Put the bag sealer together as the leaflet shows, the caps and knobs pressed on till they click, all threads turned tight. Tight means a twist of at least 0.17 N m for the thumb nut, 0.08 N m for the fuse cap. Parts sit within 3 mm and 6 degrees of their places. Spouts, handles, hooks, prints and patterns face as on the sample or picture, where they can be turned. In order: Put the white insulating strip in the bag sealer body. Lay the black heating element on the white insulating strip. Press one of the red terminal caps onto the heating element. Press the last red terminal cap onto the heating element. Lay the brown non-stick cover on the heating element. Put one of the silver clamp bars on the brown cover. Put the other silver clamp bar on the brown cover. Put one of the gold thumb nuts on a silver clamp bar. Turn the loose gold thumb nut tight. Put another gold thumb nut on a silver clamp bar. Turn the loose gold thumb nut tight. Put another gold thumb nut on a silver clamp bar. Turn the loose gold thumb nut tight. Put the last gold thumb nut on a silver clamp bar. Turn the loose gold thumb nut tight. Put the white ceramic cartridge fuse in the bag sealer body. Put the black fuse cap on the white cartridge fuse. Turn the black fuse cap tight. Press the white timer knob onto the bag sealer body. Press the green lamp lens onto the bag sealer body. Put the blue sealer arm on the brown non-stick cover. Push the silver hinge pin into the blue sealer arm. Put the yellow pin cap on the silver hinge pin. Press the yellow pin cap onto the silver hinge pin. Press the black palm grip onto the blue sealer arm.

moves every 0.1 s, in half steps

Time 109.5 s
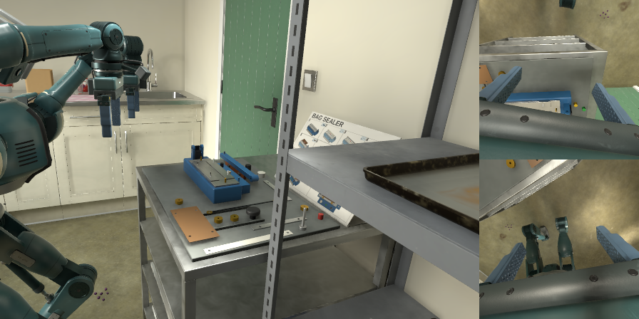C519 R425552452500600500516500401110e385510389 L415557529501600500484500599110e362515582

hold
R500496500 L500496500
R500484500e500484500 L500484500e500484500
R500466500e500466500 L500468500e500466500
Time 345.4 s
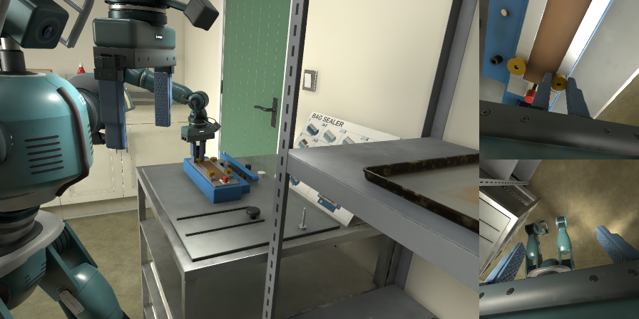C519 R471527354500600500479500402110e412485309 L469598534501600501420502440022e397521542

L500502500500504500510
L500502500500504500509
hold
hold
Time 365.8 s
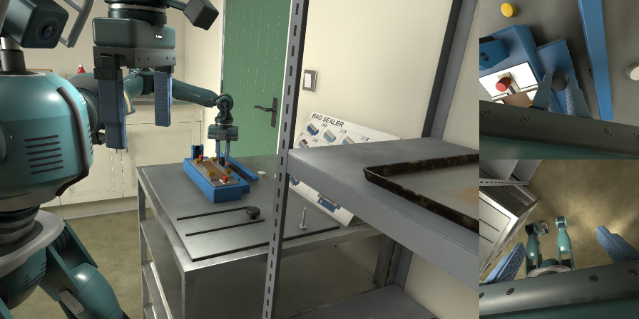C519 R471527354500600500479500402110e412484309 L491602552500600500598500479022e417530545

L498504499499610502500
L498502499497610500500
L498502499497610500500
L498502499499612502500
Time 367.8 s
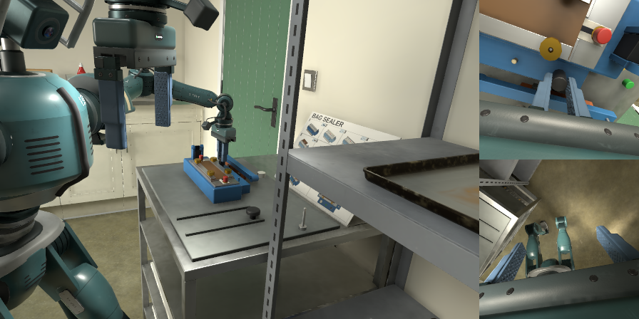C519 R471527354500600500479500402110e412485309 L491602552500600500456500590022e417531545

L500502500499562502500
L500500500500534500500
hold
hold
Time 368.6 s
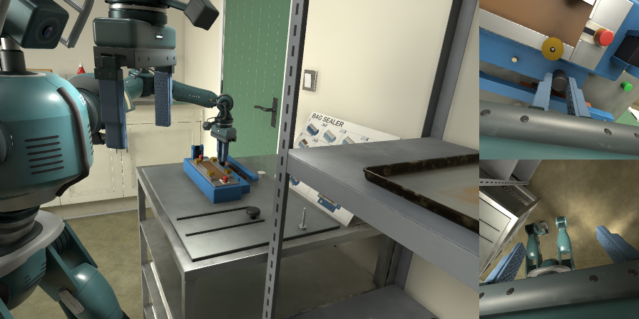C519 R471527354500600500479500402110e412485309 L491602552499600500437500578022e417532545

L500500500502390501500
L499502502502388501500
L500500500503388500500
L500500500503388500500
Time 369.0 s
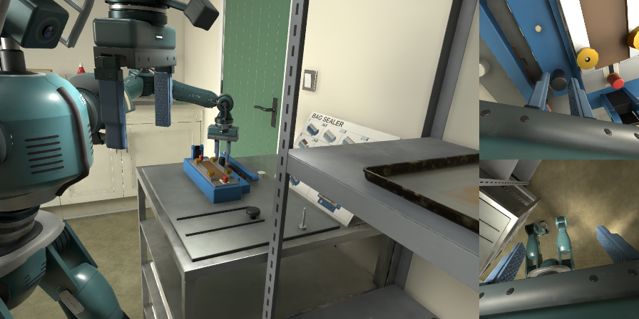C519 R471527354500600500479500402110e412484309 L491602552499600500401499516029e417532545

L500500500500388500500
L500500500500386500500
L500500500503388500500e497502500
L500500500503388500500
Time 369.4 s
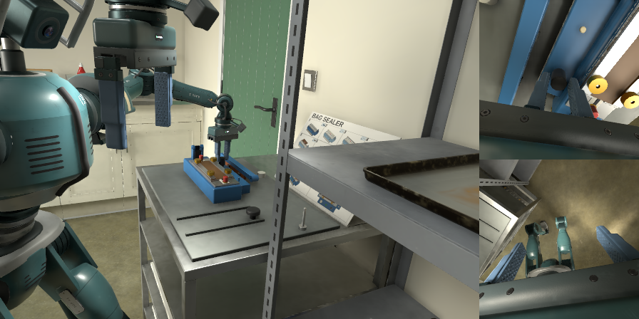C519 R471527354500600500479500402110e412485309 L490602552499600500429500430029e417531545

L501500498500388500500
L500500500500388500500
L500500500503388500500
L500500500503386500500
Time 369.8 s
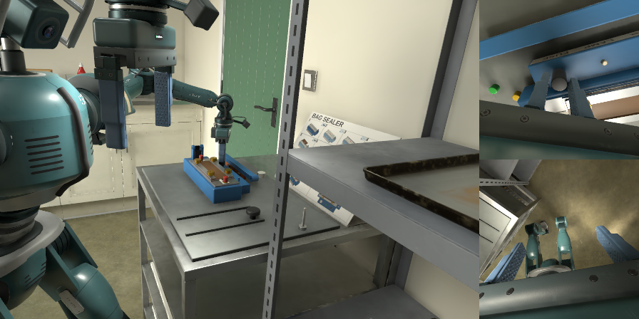C519 R471527354500600500479500402110e412485309 L491602552499600500504500400029e417530545

L500500500502388501500e500502500
L500500500500388500500
L500500500500388500500
L500500500502386501500
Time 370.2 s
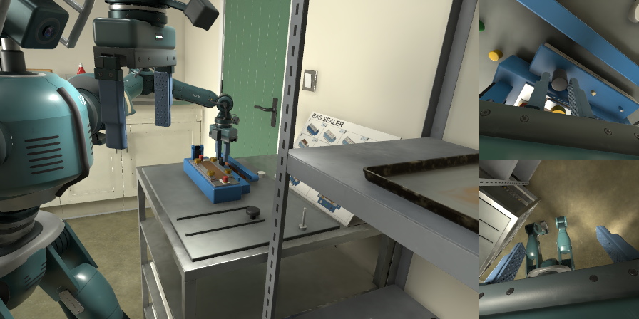C519 R471527354500600500479500402110e412485309 L490602552499600500577500436029e417530545

L500498500502388501500
L500500500502388501500e497502500
L500500500503388500500
L500500500503388500500
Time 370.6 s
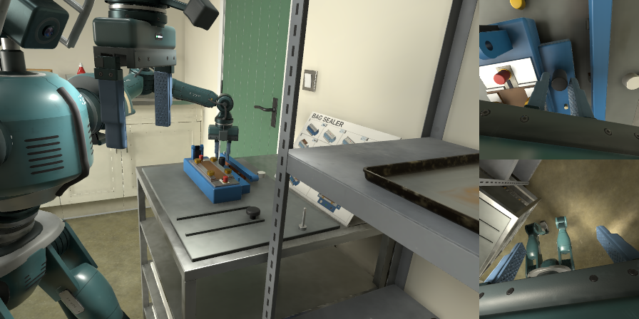C519 R471527354500600500479500402110e412485309 L491602552499600500599501514029e418530545

L500500500502386501500
L500500500500388500500
L500500500500388500500e500500500
L500500500502392501500
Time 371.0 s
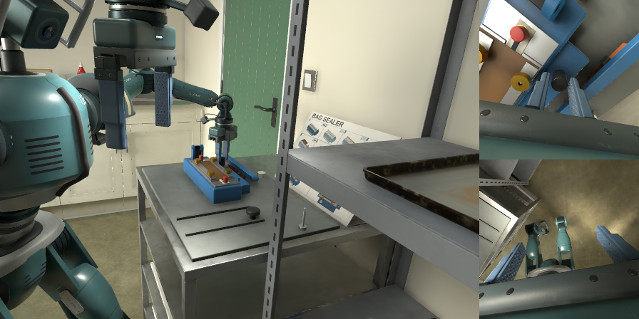C519 R471527354500600500479500402110e412485309 L490602552499600499556501583029e418529545

L500500500502410501500
L500500500501440498489
L500500500501490498500
L500500500500536500500
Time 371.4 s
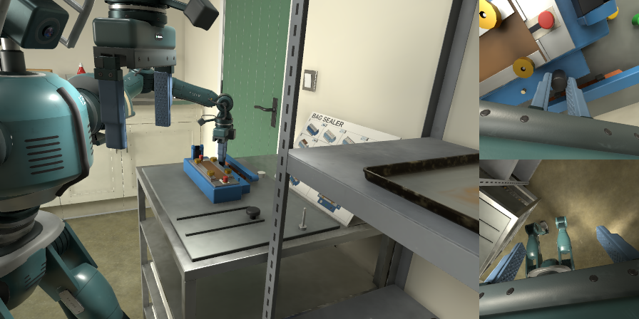C519 R471527354500600500479500402110e412485309 L491602552499600500531500595023e418529545

L500500500499576502492e499510502
L500500500499600502500
L500500500497610500500
L500500500497612500504
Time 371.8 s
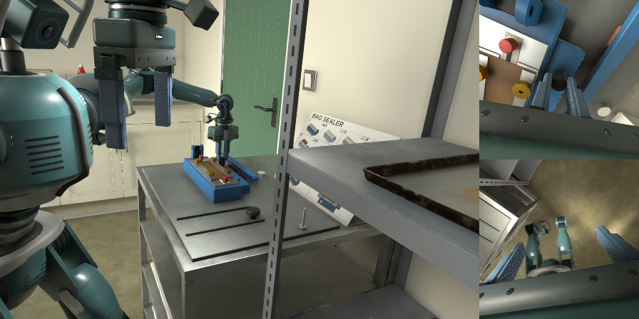C519 R471527354500600500479500402110e412485309 L491602552499600500587501550023e418530545

L498500499497612500500
L498500499499612502500
L498500499499612502500
L498500499499612502500
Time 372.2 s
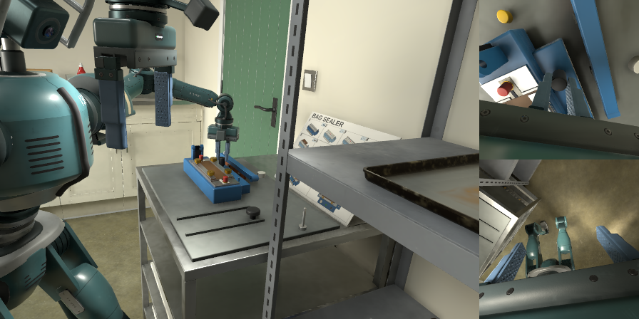C519 R471527354500600500479500402110e412485309 L491602552499600500595501469023e418530545

L498500499499612502500e499510502
L498502499497612500500
L498502499497612500500
L498500499499612502500
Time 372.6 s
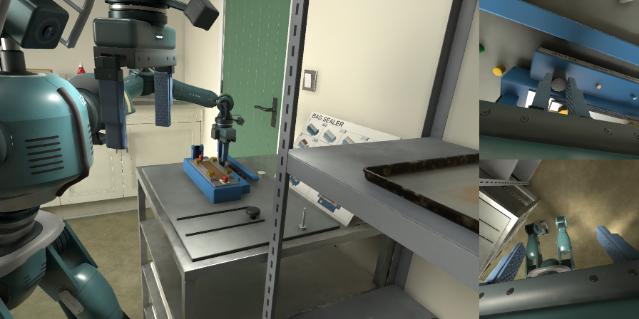C519 R471527354500600500479500402110e412485309 L491602552499600500542501409023e417531545

L498500499497612500500
L498502499497614500500
L497502500497612500500
L497502500497612500500
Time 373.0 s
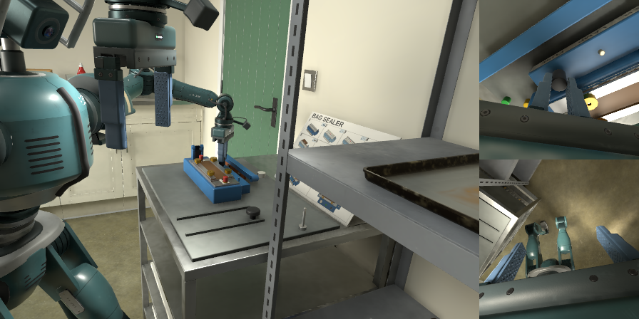C519 R471527354500600500479500402110e412485309 L491602552500600500460500408023e417531545

L497502500497612500500e499508502
L497502500499612502500
L497502500499612502500
L497502500499610502500
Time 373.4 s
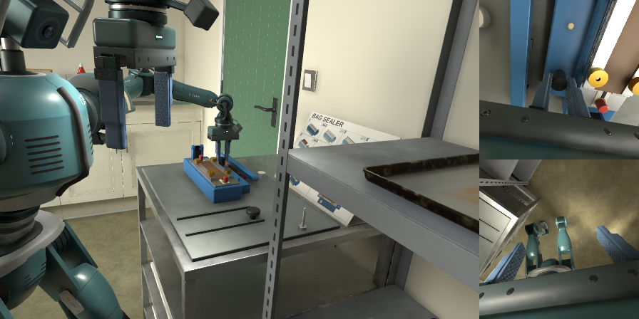C519 R471527354500600500479500402110e412485309 L491602551500600500405500468023e417531545

L499502502499612502500
L499502502499614502500
L499502502499612502500
L499502502499612502500
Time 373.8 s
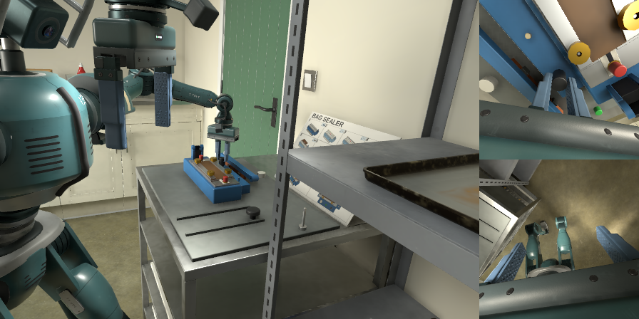C519 R471527354500600500479500402110e412485309 L491602551500600500413500549023e417531545

L499502502499612502500e502510501
L500502500499608502500
L500502500499590502500
L500502500498562499500
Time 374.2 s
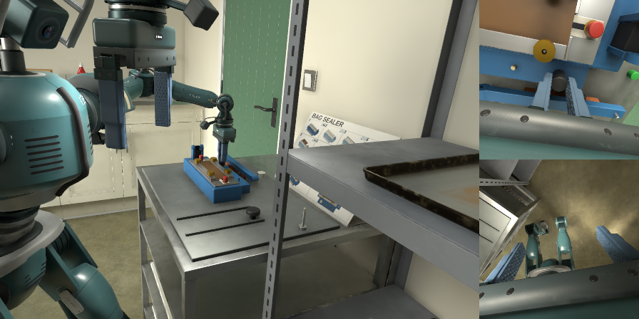C519 R471527354500600500479500402110e412485309 L491602552499600500466500594023e417532545

L500502500498534499500
hold
hold
hold
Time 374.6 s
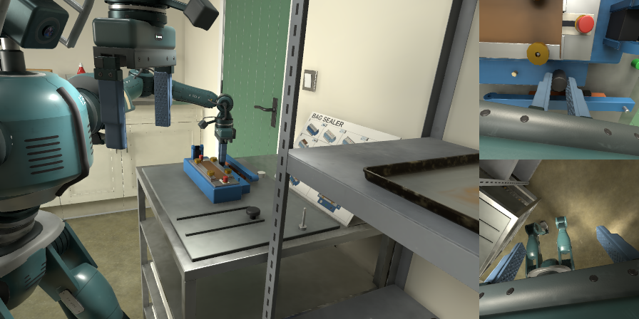C519 R471527354500600500479500402110e412485309 L491602552499600500476500597023e417532545

L500502500500476500510
L500500500500448500507
L500500500500420500500
L500498500500400500500
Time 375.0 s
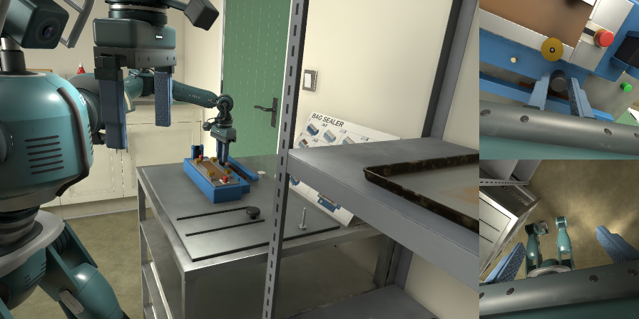C519 R471527354500600500479500402110e412485309 L490602552499600500436500577030e417532545

L500500500500390500500
L503500500502390501500e500504500
L501500498502388501500
L500500500503388500500
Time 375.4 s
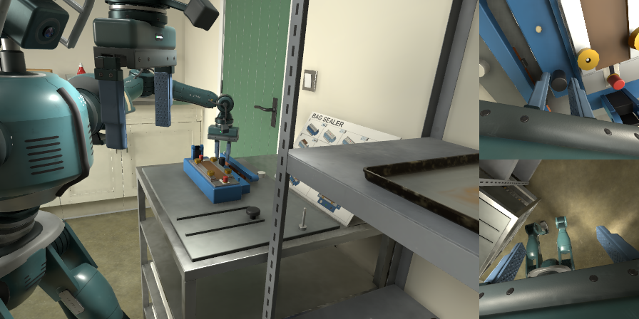C519 R472527354500600500479500402110e412485309 L491602551499600500400499505030e417532545

L499500502503388500500
L500500500501388498500
L501500498500386500500e497502500
L500500500500388500500
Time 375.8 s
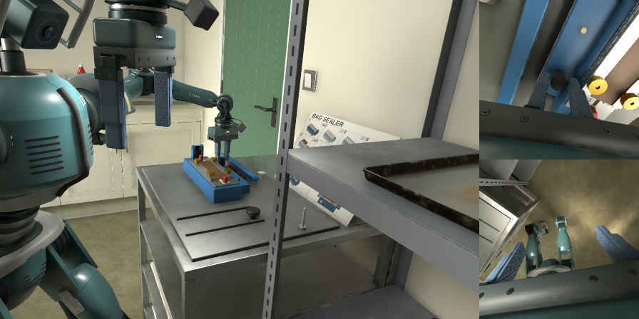C519 R471527354500600500479500402110e412485309 L491602551499600499429499429030e417531545

L500500500502390501500
L500500500502388501500
L501500498503388500500
L500500500503388500500
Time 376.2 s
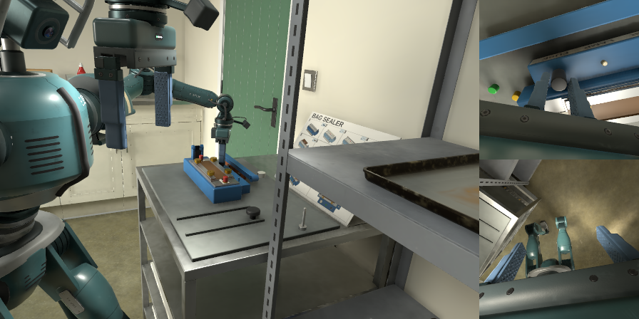C519 R471527354500600500479500402110e412485309 L491602551499600500505500400030e418530545

L500500500500388500500e497502500
L500500500500388500500
L500500500502388501500
L500500500502388501500
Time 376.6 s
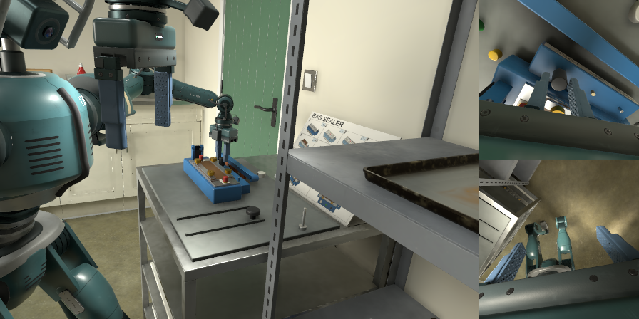C519 R471527354500600500479500402110e412485309 L491602551499600500577501437030e418530545

L500500500503388500500
L499500502503388500500e497500500
L500500500502388501500
L500500500500386500500
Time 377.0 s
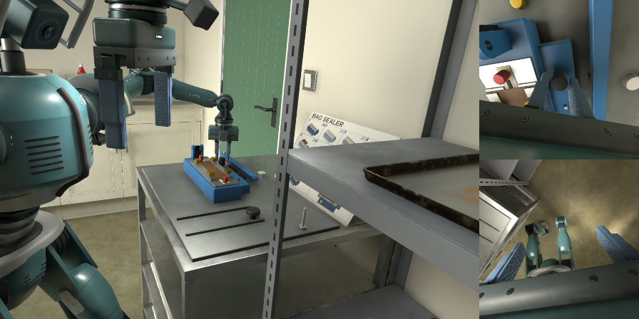C519 R471527354500600500479500402110e412485309 L491602551499600500599501515030e418530545

L500500500502388501500
L500498500502388501500
L500500500503388500500e499506502
L500500500501392498500
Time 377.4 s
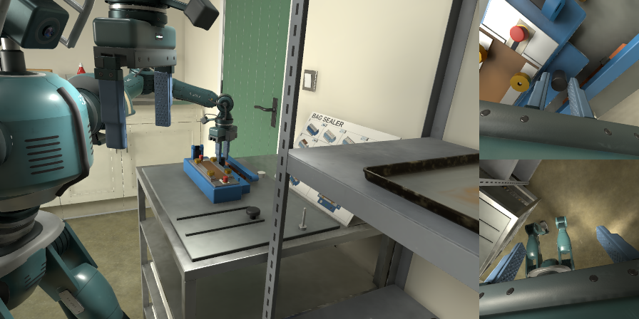C519 R471527354500600500479500402110e412485309 L491602552499600500556500583030e418530545

L501500498500412500500
L500500500500438500488
L500500500500488500500
L500500500500536500500
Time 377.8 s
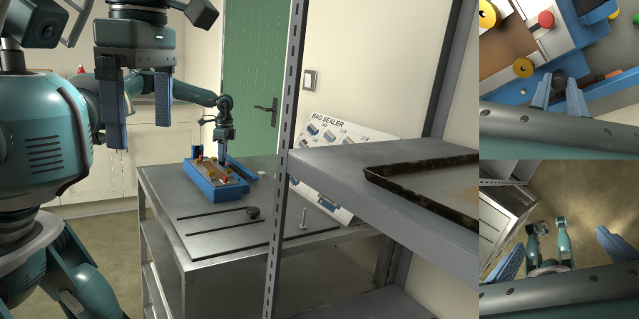C519 R471527354500600500479500402110e412484309 L491602552499600500530501595023e418530545

L500500500500576500500
L500500500499602502500
L500500500497610500492
L500500500497612500500
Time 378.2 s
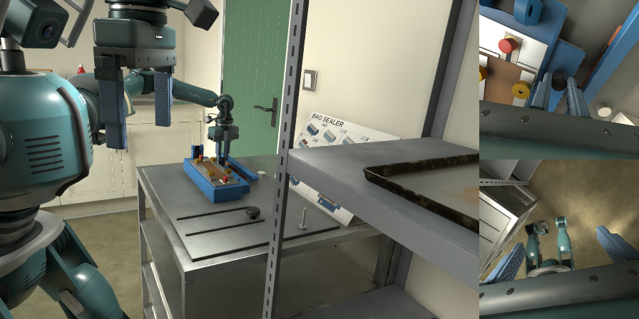C519 R471527354500600500479500402110e412484309 L491602552499600500587501550023e418530545

L498500499497612500500
L498500499498612499500e499508502
L498500499497612500500
L498500499499610502500
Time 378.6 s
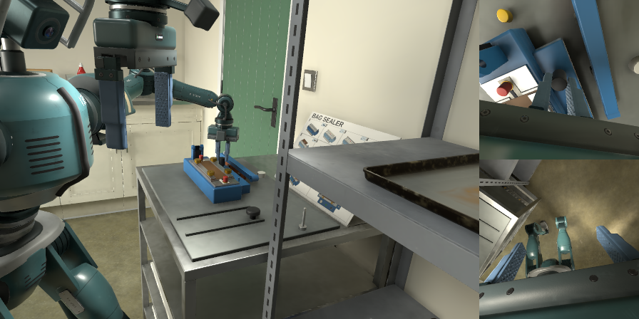C519 R472527354500600500479500402110e412485309 L491602552499600500595501470023e418531545

L498500499498612499500
L498500499497612500500
L498500499499612502500
L498500499497614500500
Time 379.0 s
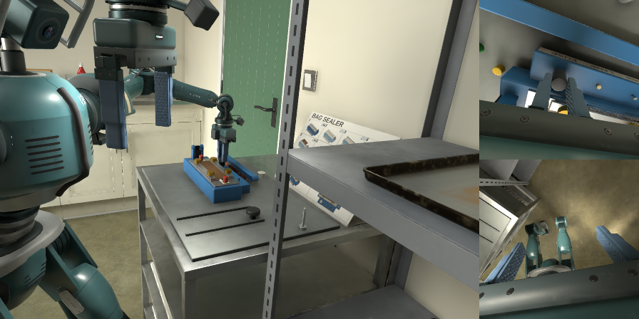C519 R471527354500600500479500402110e412485309 L491602552499600500542501409023e418530545

L498500499497612500500
L498500499497612500500e499508502
L498500499497612500500
L498500499497612500500
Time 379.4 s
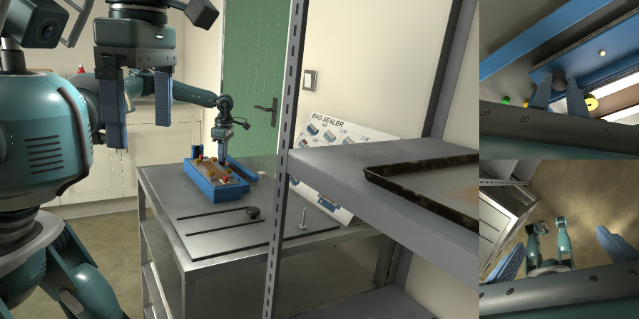C519 R471527354500600500479500402110e412484309 L491602552500600500461500408023e417531545

L498500499497612500500
L498500499497612500500
L498502499497612500500
L498502499499614502500
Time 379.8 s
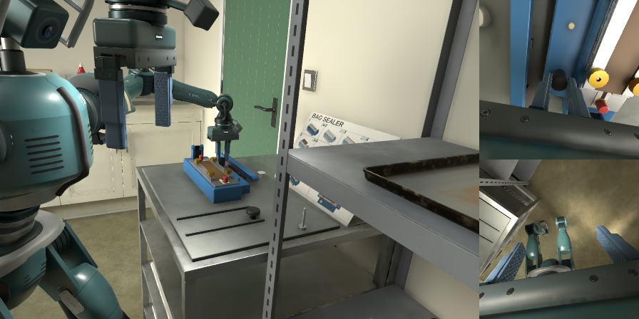C519 R471527354500600500479500402110e412484309 L491602552500600500405500468023e417531545

L497502500499612502500
L497502500497612503500e502510501
L498502499497612503500
L500502500499612502500
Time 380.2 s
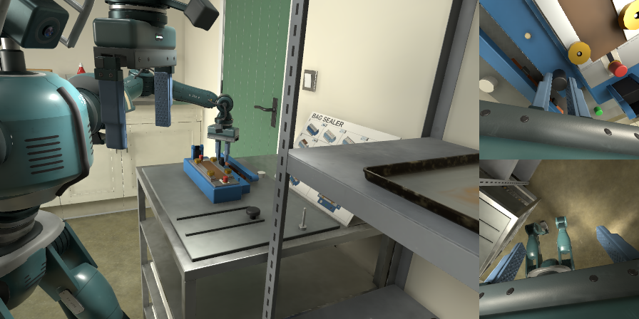C519 R471527354500600500479500402110e412485309 L491602552500600500413500549023e417532545

L500502500499612502500
L500502500499608502500
L498502499499590502500
L498502499499566502500
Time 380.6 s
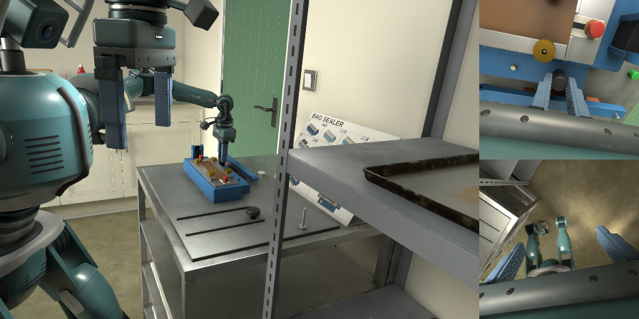C519 R471527354500600500479500402110e412484309 L491602552499600500466500594023e417532545

L500502500499534502500
hold
L500502500498502499500
hold
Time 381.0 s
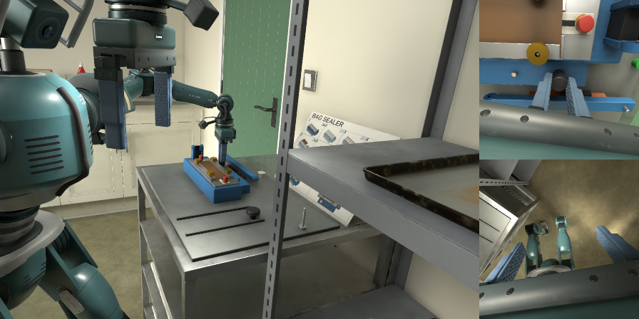C519 R471527354500600500479500402110e412484309 L491602552499600500476500597023e417532545

hold
L500500500500476500510
L500500500500448500507
L500500500500420500500e497504500
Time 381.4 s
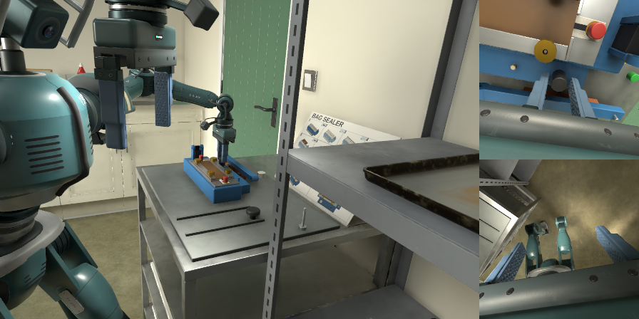C519 R471527354500600500479500402110e412485309 L491602552499600500453500588030e417531545

L500500500500400500500
L500500500500390500500
L500500500503388500500
L500500500503388500500
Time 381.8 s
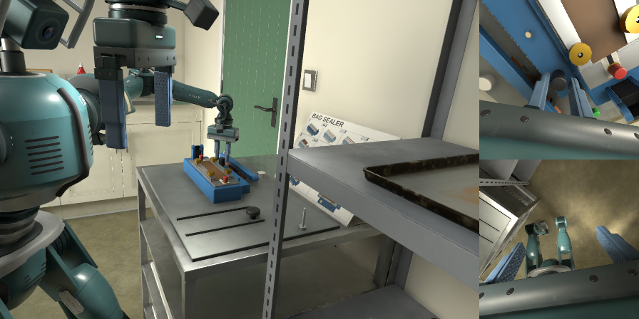C519 R471527354500600500479500402110e412485309 L490602551499600500403499525030e417531545

L500500500502388501500e500502500
L502500501500388500500
L503500500501388498500
L500500500503390500500
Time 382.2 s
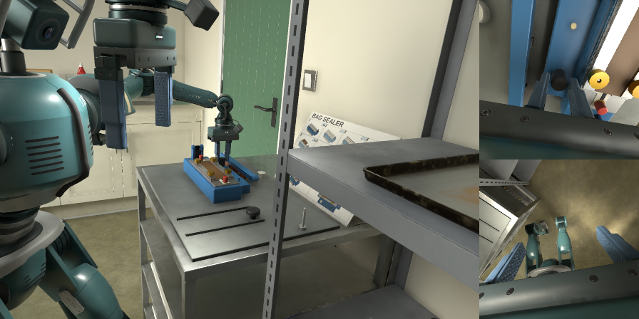C519 R471527354500600500479500402110e412485309 L491602552500600500416500446030e417531545

L498498499502388501500
L500500500500388500500e499506502
L500500500501388498500
L500500500503386500500
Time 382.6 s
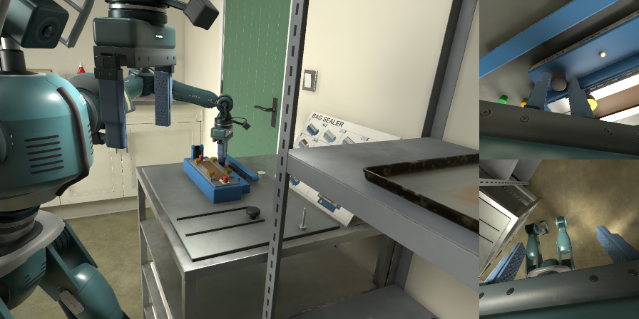C519 R471527354500600500479500402110e412484309 L491602552500600500484500401030e417531545

L499500502502388501500
L500500500500388500500
L500500500500388500500
L500500500502388501500
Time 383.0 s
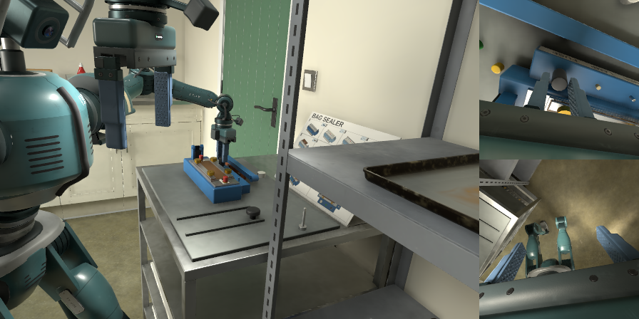C519 R471527354500600500479500402110e412484309 L491602552499600500563500422030e417530545

L500500500502386501500
L501500498503390500500e497504500
L500500500503388500500
L500500500500388500500
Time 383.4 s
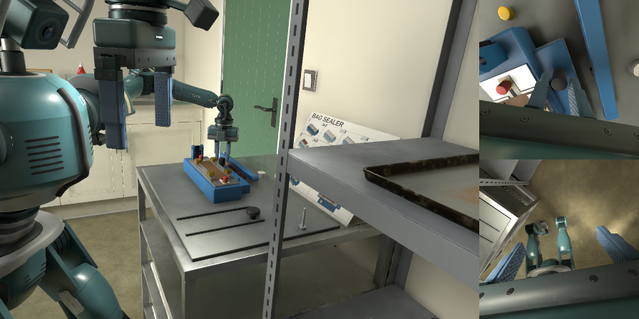C519 R471527354500600500479500402110e412485309 L491602552499600500600501494030e417530545

L500500500500388500500
L500500500502388501500
L500500500502388501500
L500500500502388501500
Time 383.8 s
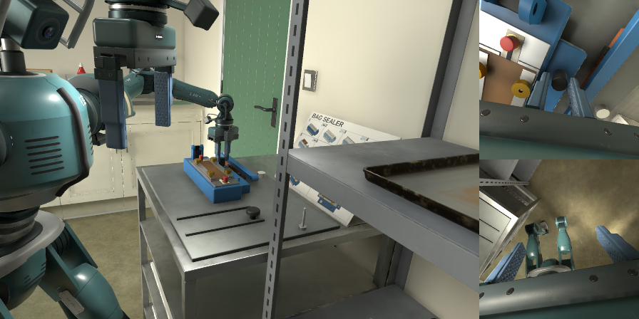C519 R471527354500600500479500402110e412485309 L491602551499600500572501570030e418529545

L500500500503392500500e497500500
L500500500501410498500
L500500500500438500470
L500500500500486500500
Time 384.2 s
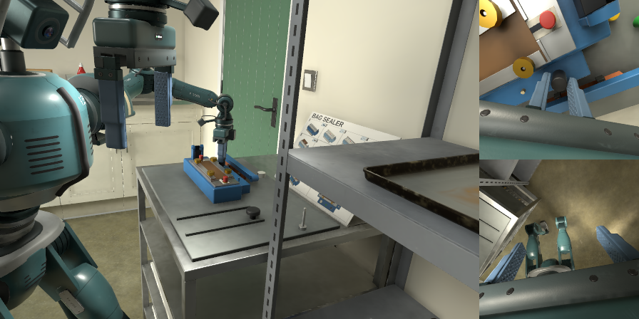C519 R471527354500600500479500402110e412485309 L490602552499600500523500597024e418529545

L500500500500530500500
L500500500498566499500
L500500500497586500500
L501500498499596502500
